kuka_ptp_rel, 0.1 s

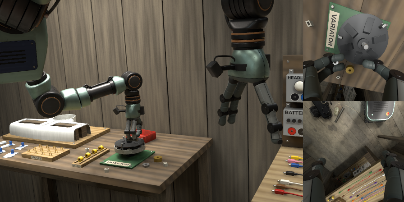R joints -30 130 108 -61 50 108, 448 -431 1121, 0 0 -100, 0 100 0, 126, tips 0 -75 146, 12 74 147, -12 74 147. L joints 12 14 89 14 -101 -129, 480 324 884, 0 0 -100, 62 78 0, 36, tips 0 27 129, 12 -26 131, -12 -26 131. Torso joints 836. Base. Camera 28 -982 1323, 37 91 -21, 92 -39 -7

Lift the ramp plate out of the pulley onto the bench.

R: PTP_REL {A1 -0.10, A2 0.10, A3 -0.08, A4 0.13, A5 -0.06, A6 -0.09}
L: PTP_REL {A1 -0.65, A2 1.70, A3 -0.04, A4 1.69, A5 0.70, A6 4.26}
L: GRIP(35.9)
